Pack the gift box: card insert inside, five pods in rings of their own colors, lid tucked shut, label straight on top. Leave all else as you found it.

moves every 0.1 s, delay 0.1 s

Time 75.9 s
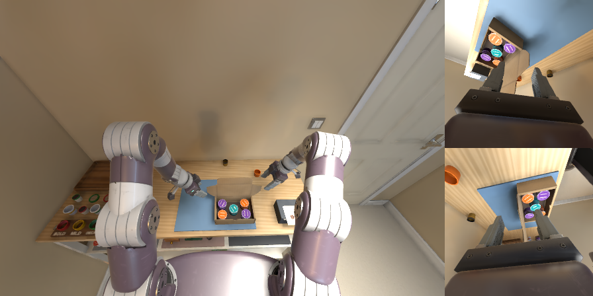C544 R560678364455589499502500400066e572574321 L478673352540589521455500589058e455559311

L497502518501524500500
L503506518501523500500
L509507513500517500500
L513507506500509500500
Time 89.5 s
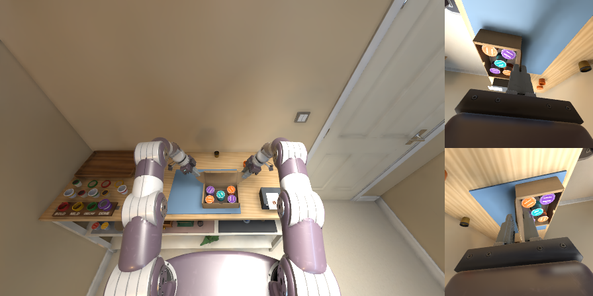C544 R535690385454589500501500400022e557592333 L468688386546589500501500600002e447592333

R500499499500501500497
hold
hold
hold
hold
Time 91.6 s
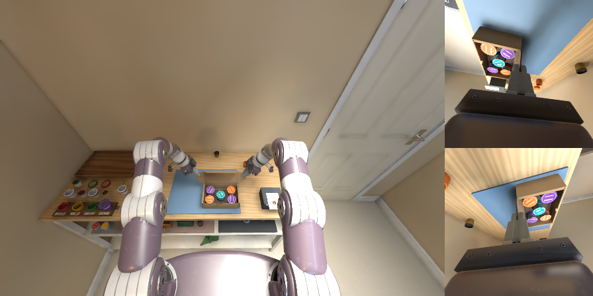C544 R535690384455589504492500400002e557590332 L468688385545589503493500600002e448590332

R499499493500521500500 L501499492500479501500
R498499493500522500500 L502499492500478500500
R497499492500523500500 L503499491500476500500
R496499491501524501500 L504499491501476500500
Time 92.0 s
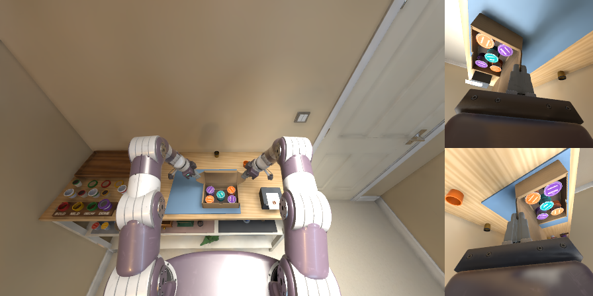C544 R535690382458589518461501408002e556583328 L469688383542589518462500593002e448583329

R495499491503525501500 L504500490502476500500
R495499490504525501500 L505500489503475499500
R495500490504524501500e486496487 L506501488504475499500e507497496
R495501491504524502500 L506502489504476499500
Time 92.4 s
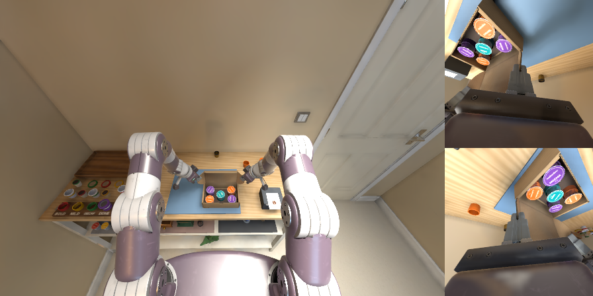C544 R533690379468587536430503429002e551578323 L470688379533587536430497572002e453577325

R495501492505525502500 L506502490503475498500
R495500493505526502500 L507502491504475497500
R494501492505526503500 L507502492504475497500
R493502492505525505500 L506502493504475497500
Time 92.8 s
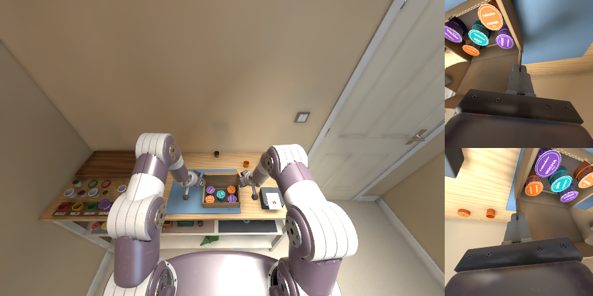C544 R530690376482584551409506460003e544580313 L473689376519584551409496541003e461576322

R494503491506523505500 L506503493506477496500
R496504492507522505500 L505503493507479496500
R497504493507519504500 L504503493507482496500
R498504492508515504508 L503504494508485496500
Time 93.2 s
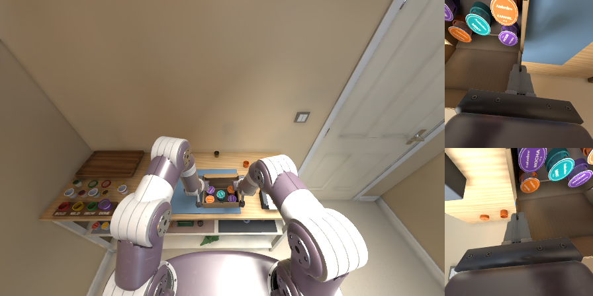C544 R527692373497578563400502493003e536584308 L476690373504578563400499508003e471578321

R500506490512510503500 L500506492512490497500
R501509488517506502500 L499509489516495498500
R502511487520503501500 L498512488519497499500
R502512488521502501508 L498513488520498499500
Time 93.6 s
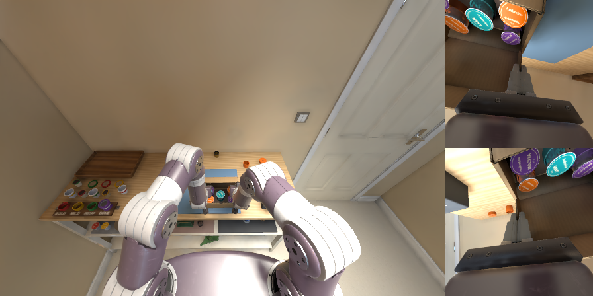C544 R526695369504565576400497507004e531590307 L477693370497565576400503494003e478587322

R502514489521502501500 L498514489521499499500
R502514489520501501500 L498515490521499499500
R502513490518501501500 L498514491518499498500
R502513492516501501500 L498513493516499498500
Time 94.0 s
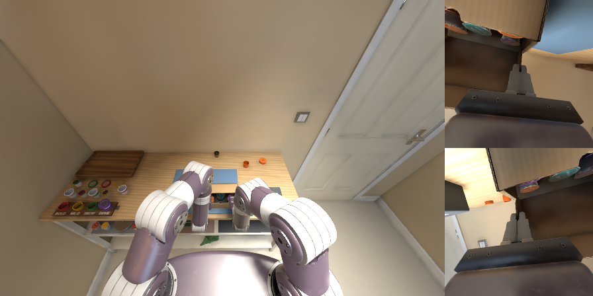C544 R526700365504539592400495506005e526609306 L477699365497538592400504495003e484610323

R502510494513501501500 L498510495512499498500
R502507495508501501500 L498507496508499498500
R501503497504501501500 Le499511493
hold
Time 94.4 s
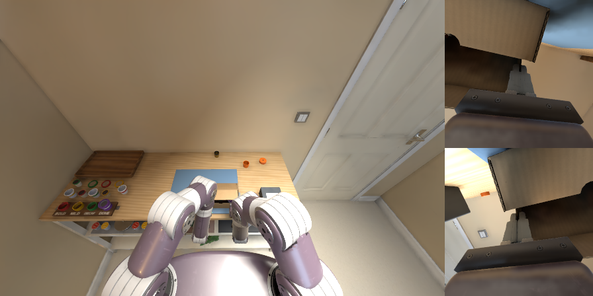C544 R526705363503520598400494505005e524624304 L477703363498520598400506497003e486626321

hold
R502500499500501502500 L500499499500500500500
hold
hold
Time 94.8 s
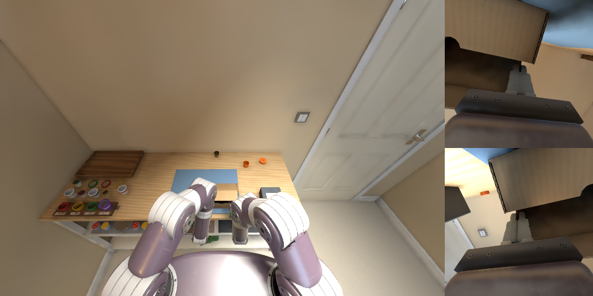C544 R526705362503519598400494505005e524625304 L477703363498519598400505497003e486626320

R501500500
L499500499500499498514
hold
R501500500500501501508
hold
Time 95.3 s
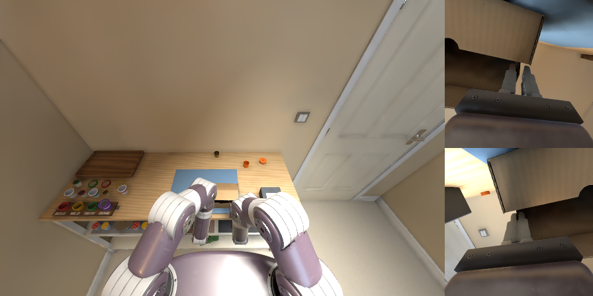C544 R526705363504519598400494505003e524625304 L477703363498519598400505497016e486626320

R500500499500500501508
L500498493500499499500
L499497485
L492495482500500499500
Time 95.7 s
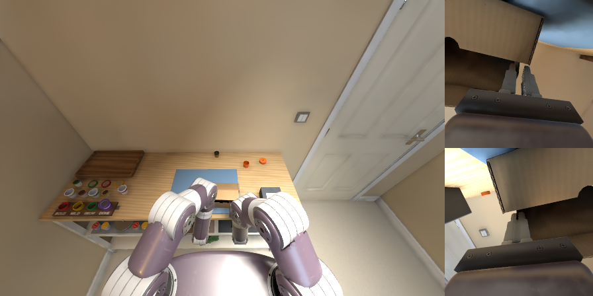C544 R526705363504519598400493506002e524625304 L477703362497520598400506496016e487626320

L482494483
L478492491498504501500
L480490500495509504500
L485486505493514506500
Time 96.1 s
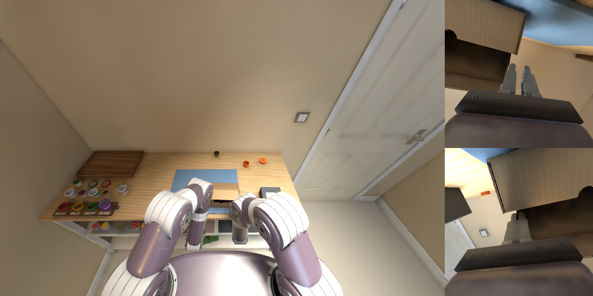C544 R526705363504519598400493506002e524625304 L471701356499521598400506498016e480625321

L490483507492518507500
L495480508491521508500
L499479508489523509500
L503479509488526510500
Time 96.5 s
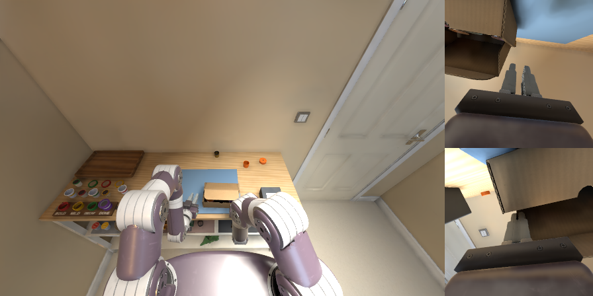C544 R526705363504519598400493506002e524625304 L466694359520534592403497522016e454610326

L507481511487528511500
L513485513487528512500
L519491516487526512500
L527498520487525511500
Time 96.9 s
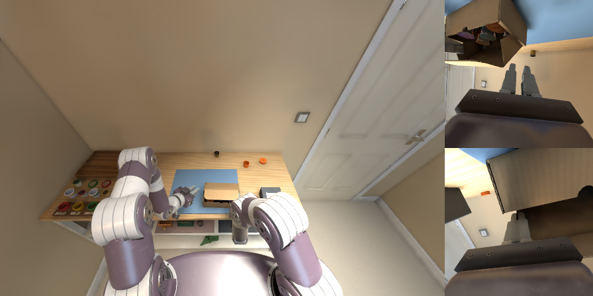C544 R526705363504519598400493506002e524625304 L469687364545555571420490559016e443587323

L534504523488524510500
L537507523490521510500
L536508522492518509500
L534507519493516507500
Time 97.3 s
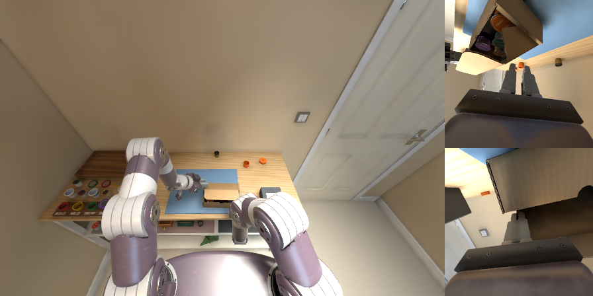C544 R526705362504519598400493506002e524625304 L482688373555573541447492584016e452581326

L531507517493514506500
L530511512493513505500
L529515506494512505500
L521515498496508503500
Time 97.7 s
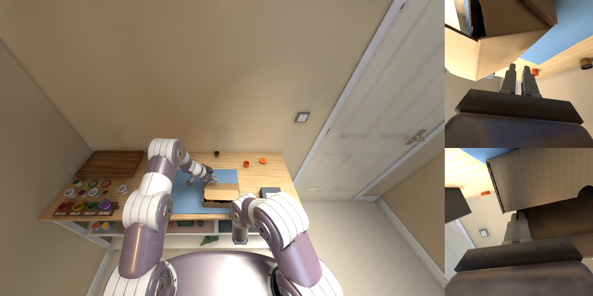C544 R526705362504519598400493506002e524625304 L496693381554582520468498595016e462588331

L512513492
L505507492500500500500
L501502495
hold
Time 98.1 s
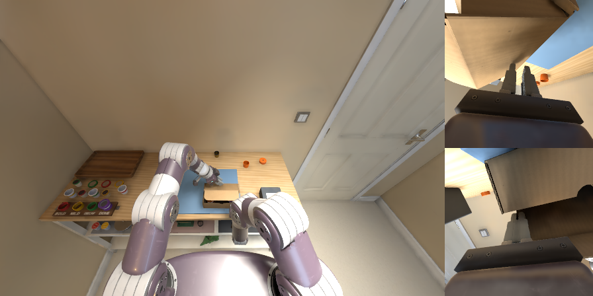C544 R526705362504519598400493506002e524625304 L502698380553584513475501597016e466593333

hold
R501499500500500500515
hold
hold
hold
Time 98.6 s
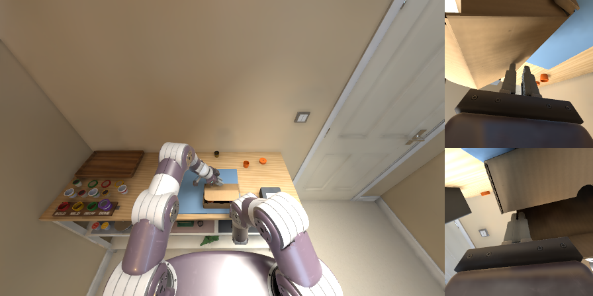C544 R526705362504519598400494505002e524625304 L502698379553584513474501597016e466593333

hold
hold
hold
hold
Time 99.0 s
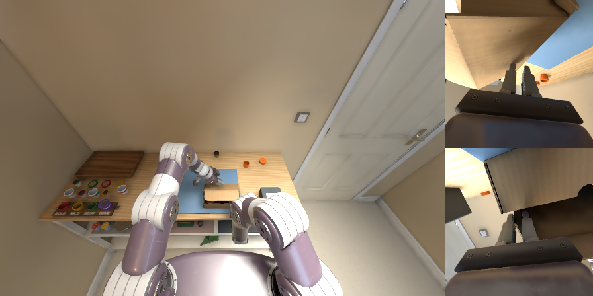C544 R526705362504519598400493506017e524625304 L502698379553584513474501597016e466593333

R500499498
R499498492
R500497484
R508495480e497497500 Le500501500
R519494481e504497507
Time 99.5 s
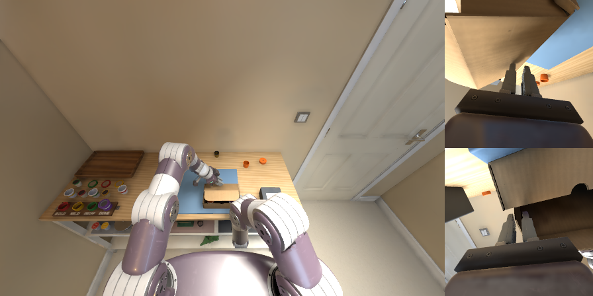C544 R527704358504519598400493505017e523624302 L502698379553584513474501597016e466593333

R526495485496500500500e515491513 L500501498e500500500
R529497486490499500500e524480515 L501502498e500502499
R518498483481499500500 L501503497
R503498479473498499500 L501502497501500500500
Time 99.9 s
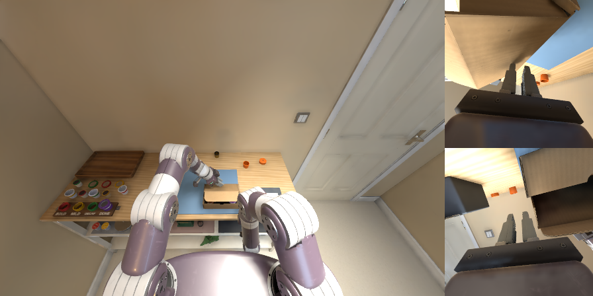C544 R537704351503531595400494506017e529620307 L502700379553584513474501597016e466594333

R492497476469498499500 L500503497
R487497475469498499500 L500503497
R479497477468498499500 L500502497
R470497479468498499500
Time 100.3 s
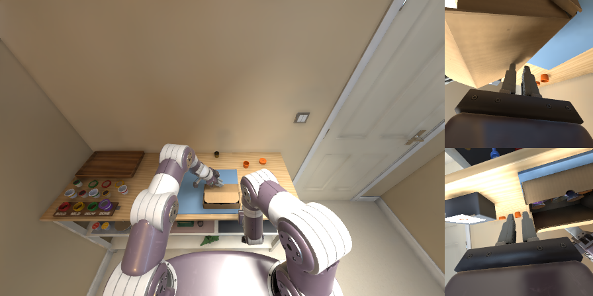C544 R534702341501569572400498504017e529597307 L502700379553584514474500597016e466595333

R459497485471498500500
R451498493477498500500
R450498498481498500500
R452498499483498500500
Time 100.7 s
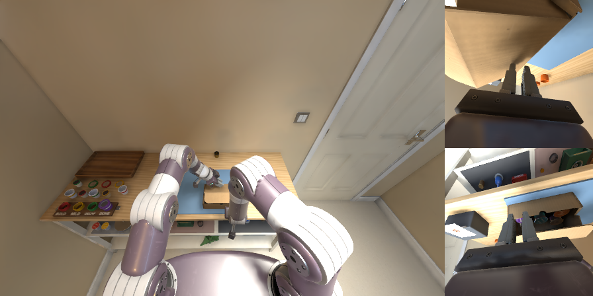C544 R516702336502591541400501502017e522581304 L502700379553584514474500597016e466595333

R463498502488498501500
R477499506493499501500
R489499506
R496499502499500501500 L500501498500501501500
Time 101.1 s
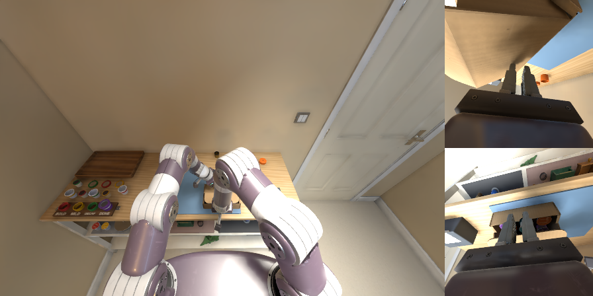C544 R503701338501596526400501501017e513578308 L502700379553584514474500597016e467594332

hold
hold
hold
hold
hold
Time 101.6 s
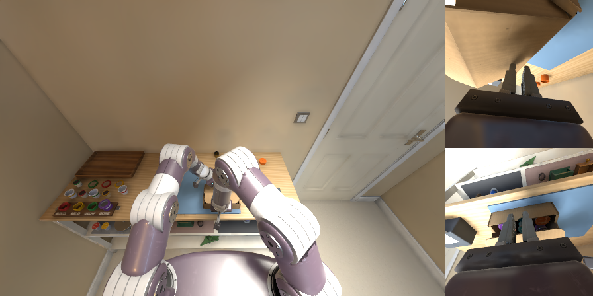C544 R503701338500597526400500501017e512578309 L502701379553584514475500597016e466594333

R500499500
hold
R500500500
hold
hold
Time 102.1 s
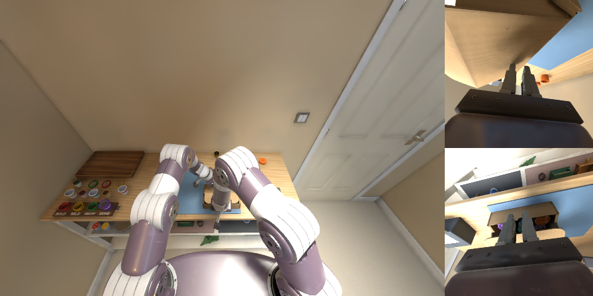C544 R503701338500597526400500501017e512578309 L502701379553584514475500597016e466595333

R501499505500499500500 L500500498500499500500
R502501511500497500500
R502505510 L501500499500499500500
R501508507
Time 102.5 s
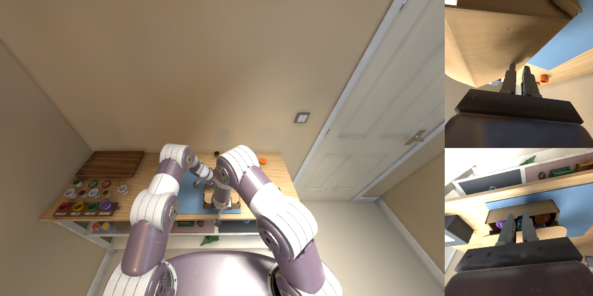C544 R503702342500597526400500498017e513578311 L502700379553584514474500596016e467594332

R501509505 L501500498
R500509507
R500508508
R500507510
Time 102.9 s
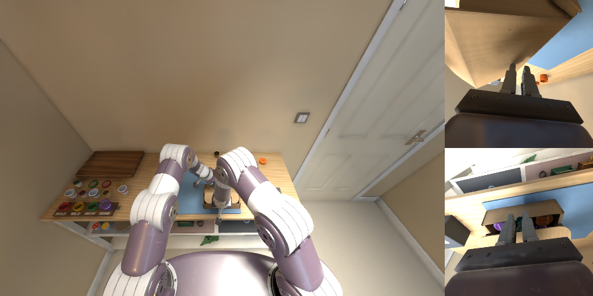C544 R503706345500597526400500498017e513583314 L502700379553584515473500596016e467594333

R500508511
R500508511 L501502497
R500505510 L501503496
R500503510 L501504495
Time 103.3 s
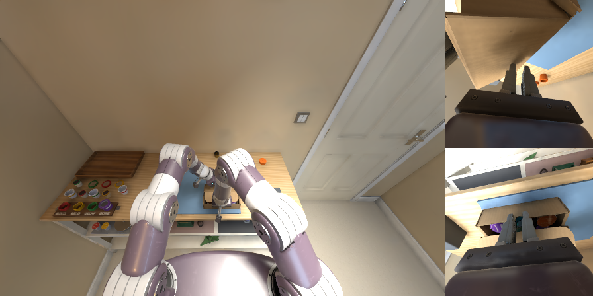C544 R503710349500597525400500498017e513587317 L502700379553584515473500596016e467594332

R500500509 L501505495
R500498507 L501506494
R500497505 L501508493
L501509493
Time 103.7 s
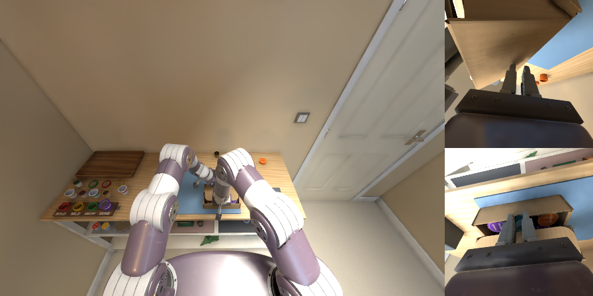C544 R503711351500597525400500498017e513589319 L502700379553583516473499596015e467594333

R500496503503500500500 L501511492
R500495502505500500500 L501512492
R500494501508500500500 L501513491
R500493501511500501500
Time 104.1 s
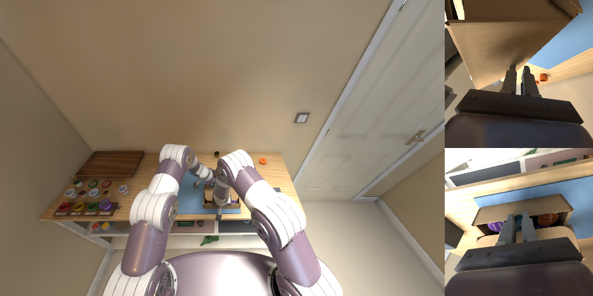C544 R503711351500596529400501498017e513589319 L502701379554583516473499596015e467594333

R499494502508500501500 L501513492
L501513492
L501513492498501502500
hold
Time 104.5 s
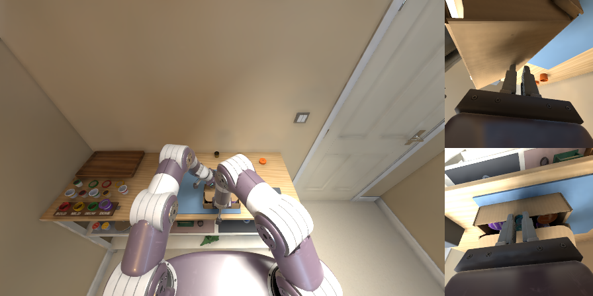C543 R503711351500593536400500498017e513590315 L502701379554583516473499596015e466595333

hold
R500494505500500500500 L501514492
R500494506498500500500 L501515491
hold
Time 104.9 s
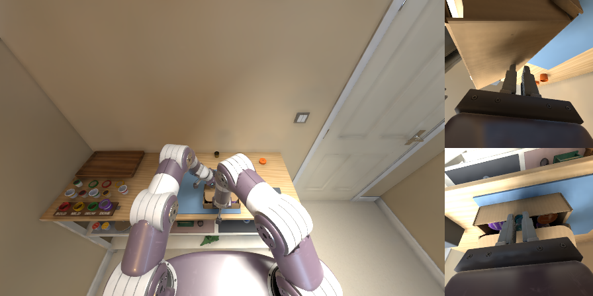C543 R503711351500594534400500498017e513590316 L502701379554583516473499596015e467595333

hold
hold
R500494506 L501516491
R499494507 L501517490
hold
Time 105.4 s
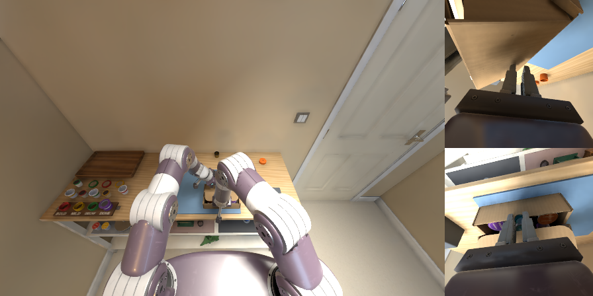C543 R503711351500595533400500498017e514590317 L502701379554583516473499596015e466595333

hold
hold
R499493507 L501518490
L501519490
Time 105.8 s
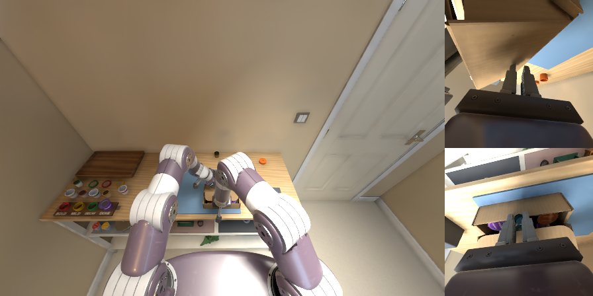C543 R503711352500595532400500498017e513590317 L502701379554583516473499596015e466595333

R499493507
hold
hold
L501503498
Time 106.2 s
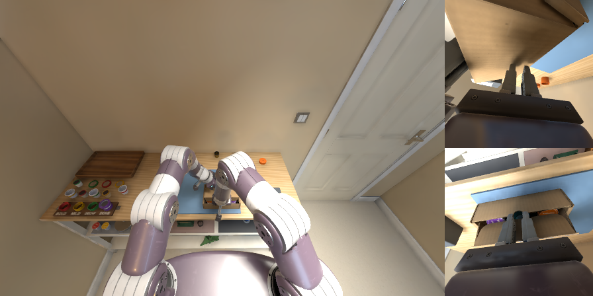C544 R503710353500594533400500498017e514589317 L502705377553584514473500596016e467597334

hold
hold
hold
R500498500502500500500 L501500499
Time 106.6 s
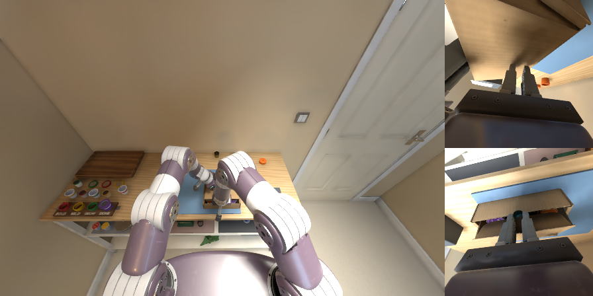C544 R503710353500594533400500498017e514589316 L502705377553584515473500596016e467597333

R500497498503500500500 L501498499
L501498499
hold
hold
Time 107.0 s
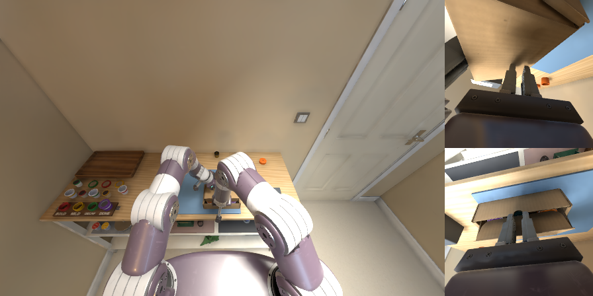C544 R503710352500594535400500498017e513589315 L502704377552584514473500596016e467596333

R500498501 L501498499
R500497501502500500500 L501497500
R500497500
hold
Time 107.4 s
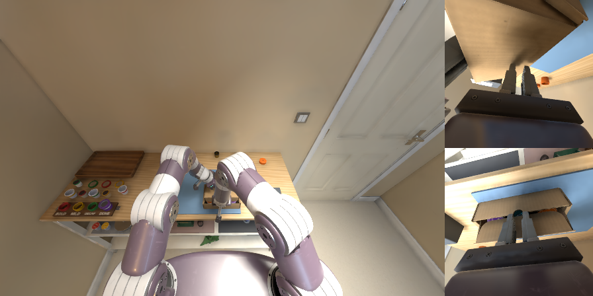C544 R503709352500593536400501498017e513588315 L502703377552584514473500596016e467596333

R500498500501500501500
hold
R500498501501500500500
hold
